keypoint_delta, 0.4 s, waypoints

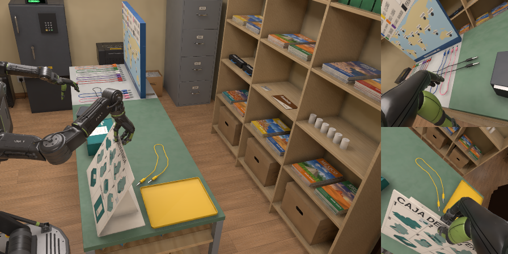R -256 796 1154, -36 92 -14, 86 39 34, 0, tips 15 37 124, 21 50 125, 4 51 125, -12 52 121, -28 52 110. L -701 931 1831, 10 99 14, -59 17 -79, 96, tips 15 13 123, 21 -105 124, 4 -107 126, -13 -107 121, -28 -104 102. Base. Camera 1899, 4 52 85, 100 -7 0

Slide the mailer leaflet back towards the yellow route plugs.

R487499538496499498504502501t501511497i499494498m501497498r500499500l501498499 L500500500502499504497501497t500501499i500500500m500500500r500501501l500500500 B500500500
